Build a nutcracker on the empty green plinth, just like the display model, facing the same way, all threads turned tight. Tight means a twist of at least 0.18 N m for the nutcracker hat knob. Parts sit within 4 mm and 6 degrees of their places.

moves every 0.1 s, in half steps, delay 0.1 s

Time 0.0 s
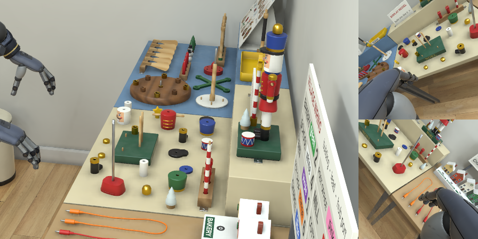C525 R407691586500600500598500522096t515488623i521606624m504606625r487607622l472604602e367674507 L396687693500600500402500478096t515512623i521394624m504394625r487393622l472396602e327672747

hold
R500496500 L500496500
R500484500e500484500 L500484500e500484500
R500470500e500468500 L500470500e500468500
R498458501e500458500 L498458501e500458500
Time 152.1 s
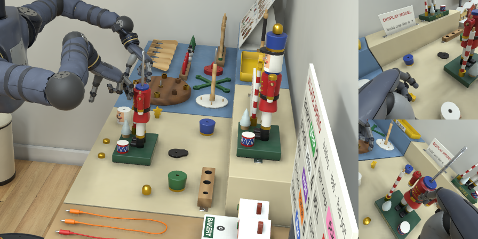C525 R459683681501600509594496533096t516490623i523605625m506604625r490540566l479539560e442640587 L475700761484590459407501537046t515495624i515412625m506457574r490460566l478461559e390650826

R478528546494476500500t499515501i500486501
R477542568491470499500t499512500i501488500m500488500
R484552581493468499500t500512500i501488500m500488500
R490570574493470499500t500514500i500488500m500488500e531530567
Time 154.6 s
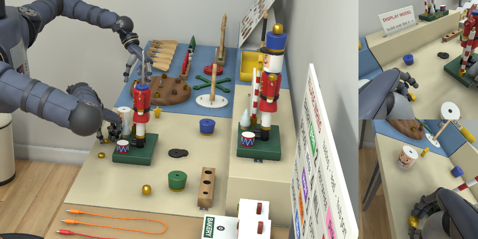C525 R454732704500600500577500564020t515528624i524562626m506563625r490540566l478539560e450669610 L475700761484590459407501537046t515495624i515412625m506457574r490460566l478461559e390650826

Rt500499500m500496500
Rm500496500
Rm500496500
Rm500495500
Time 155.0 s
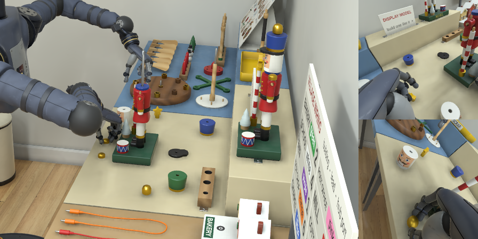C525 R454732704500600500577500564020t515526624i523563626m506558625r490540566l478539560e450669610 L475700761484590459407501537046t515495624i515412625m506457574r490460566l478461559e390650826

Rm500495500
Rm500495500
Rt500504499i500498499m500500499
Rt500509499i500495499m500499499r500500498l501500498
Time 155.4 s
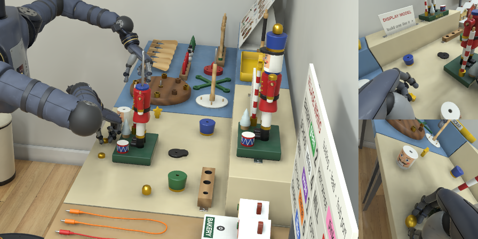C525 R454732704500600500577500564017t515526624i523563626m506552625r490540566l478539560e450669610 L475700761484590459407501537046t515495624i515412625m506457574r490460566l478461559e390650826

R500494500t501509498m500499499r500500497e503490503
R498484501t501506499l501500497
R498478501t500504499i500498499m500498499r500500497l501500497
R499474498502502499500t499497502i500501501m500501501r500500502l500500502
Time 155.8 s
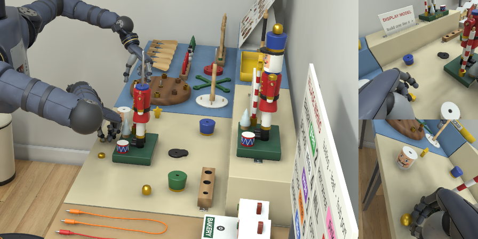C525 R454730705500600500577500564005t516535623i523558625m506551624r490540563l479539557e451667610 L475700761484590459407501537046t515495624i515412625m506457574r490460566l478461559e390650826

R501456497500504500500t499500501i500498501m500499501r500500503
R500434496500506500500t500501501
R501430493500508500500t500505500i500495500e506456500
R500460494500506500500i500495500e504472498
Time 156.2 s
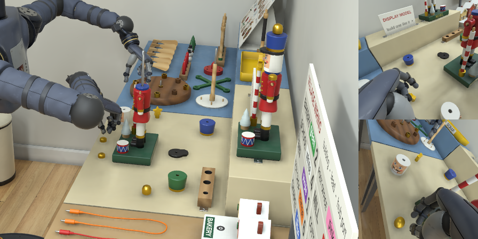C525 R454719704500600501579500561003t515535624i523556625m506550625r490540566l479539560e452660609 L475700761484590459407501537046t515495624i515412625m506457574r490460566l478461559e390650826

Rt500504500i500495500e502488499
Rt500504500
Rt500504500
Rt500496500i501510501m500508500
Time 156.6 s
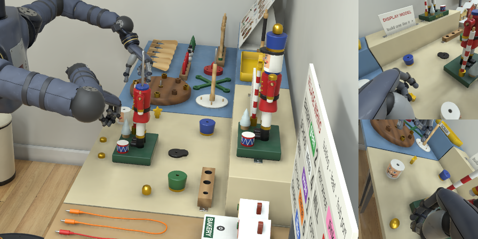C525 R454716703500600501581500559000t515540624i523551626m506550625r490540566l479539560e452658609 L475700761484590459407501537046t515495624i515412625m506457574r490460566l478461559e390650826

R500500500500498500500t500487500i500514500m500513500
Rt500481500i501520500m500515500
Ri500514499m500516500
hold
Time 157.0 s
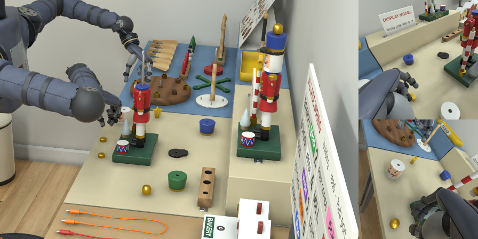C525 R454716703500600501580500560025t515526625i524568626m506564625r490540566l479539560e452658609 L475700761484590459407501537046t515495624i515412625m506457574r490460566l478461559e390650826

hold
hold
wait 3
R497498499
R496492500500508500500
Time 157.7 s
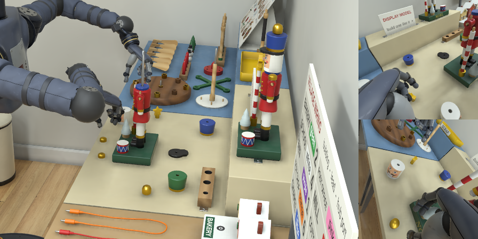C525 R454716703500600501580500560037t515521624i524572625m506573625r490540566l479539560e452658609 L475700761484590459407501537046t515495624i515412625m506457574r490460566l478461559e390650826

R492492501500518500500
R487506510500526500500
R485520517500528500500
R490532517498522501500
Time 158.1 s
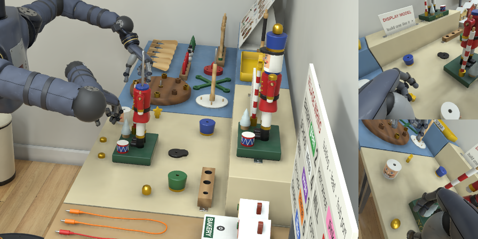C525 R452716704500600501588500547037t515521624i524572625m506573625r490540566l479539560e453662615 L475700761484590459407501537046t515495624i515412625m506457574r490460566l478461559e390650826

R497536514498512501500
R500522506
R500506500500502500500
hold
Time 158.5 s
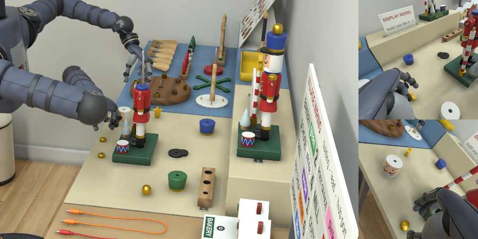C525 R451721707499600500592500540037t515521624i524572625m506573625r490540566l479539560e453665619 L475700761484590459407501537046t515495624i515412625m506457574r490460566l478461559e390650826

hold
R492478497504500490500t500495500i500505500m500505500e503486501 L503478481t500495500i500506500
R488458492509500479500t500488500i500512500m500512500e504478498 L506456458498498501500t500488500i500513500
R493460483511500474500t500489500 L509442440496494502500t500488500i500512500
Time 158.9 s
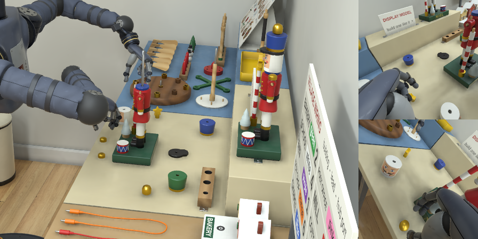C525 R450718707505600502592494540042t515518624i524575625m506576625r490540566l479539560e454663619 L476697758484590459407501537042t515493624i515415625m506457574r490460566l478461559e392650826

R501474478512500471500m500506500 L510438426496494502500t500489500i500510500
R508484477513500469500 L513442418494492502500t500492500
R512492477513500469500 L516448415493488503500t500499500
R514496477513500469500e493506479 L515454411490486502500t500498500
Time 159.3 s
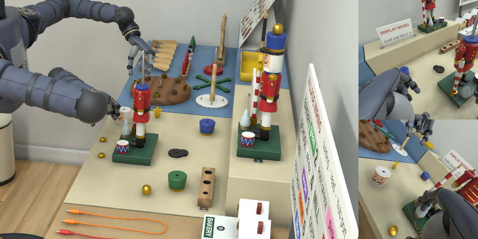C525 R452713702527595512588470538060t515509624i524584625m506584625r490540566l479539560e453663614 L478684742485588455405500531023t515480624i515427625m506457574r490460566l478461559e403652823

R514496477513502469500e494508481 L514460409490484502500t500498499i500504499
R515494474515502468500e491510480 L515464407488482503500t500498500i500501500
R516494471515500468500 L515466407488482503500t500496500i500504500
R517492469513500469500 L513468408488482503500t500501500i500499500
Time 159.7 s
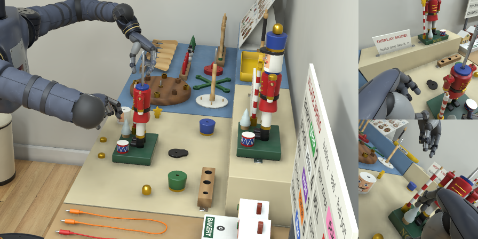C525 R456711697550584521578446533060t515509624i524584625m506584625r490540566l479539560e451665609 L482675721490584446402500519020t515478624i515429625m507457574r490460566l478461559e420653816

R518490466513500469500e481520460 L513470412487482501500t500501500i500499500e569494453
R519488462513500469500e473526446 L509480429489484500500
R520486459513500469500e465530439 L506488448492488501500
R522484458515500468500e457534434 L504494472
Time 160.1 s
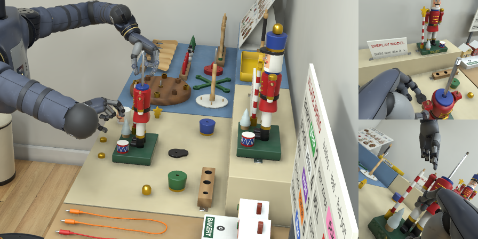C525 R461708690568568529563427526060t515509624i524584625m506584625r490540566l479539560e445670598 L485670704496579439400500507021t515478624i515429625m507457574r490460566l478461559e432652807

R524482455515500468500e451530434
R526482459512500471500e458516446
R525484466511502474500e468512459
R516490480506500484500
